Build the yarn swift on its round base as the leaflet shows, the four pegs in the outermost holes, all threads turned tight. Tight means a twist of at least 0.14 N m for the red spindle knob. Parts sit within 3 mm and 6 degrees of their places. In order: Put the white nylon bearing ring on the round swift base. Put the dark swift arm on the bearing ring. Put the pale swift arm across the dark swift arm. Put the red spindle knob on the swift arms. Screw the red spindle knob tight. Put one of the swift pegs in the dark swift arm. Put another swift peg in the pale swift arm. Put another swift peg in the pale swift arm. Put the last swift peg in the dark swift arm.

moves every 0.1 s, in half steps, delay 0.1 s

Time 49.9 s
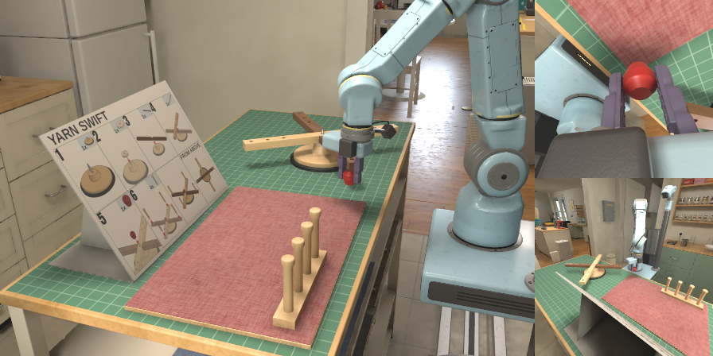C524 R550624514500600500427500569028e612522525

R493462590500498500500
R492464596500496500500
R494468597503492499500
R493470600503488499500
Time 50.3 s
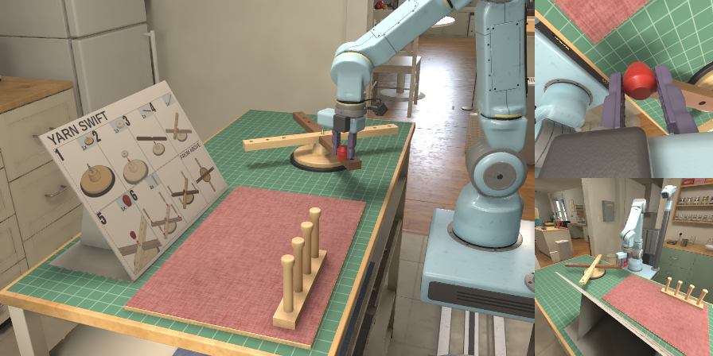C524 R548616532500600499426500568028e617522527

R492476602500484500500
R492484602500480500500
R492494602500474500500
R492500602502470501500
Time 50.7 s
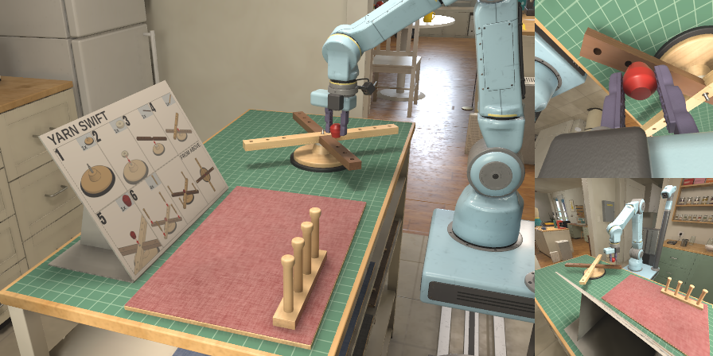C524 R547611552500600500420500560028e615522531

R492504602502468501500
R492506602501468498500
R492512596501470498500
R493516590502472501500
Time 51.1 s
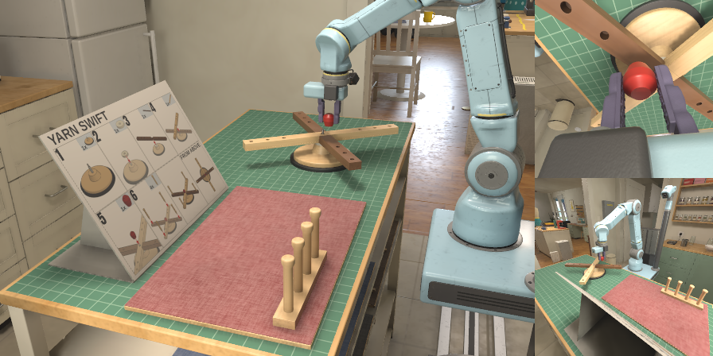C524 R545612577500600500407500538028e607524539

R494514569502478501500
R497512546500486500500
R498508521
R500502506
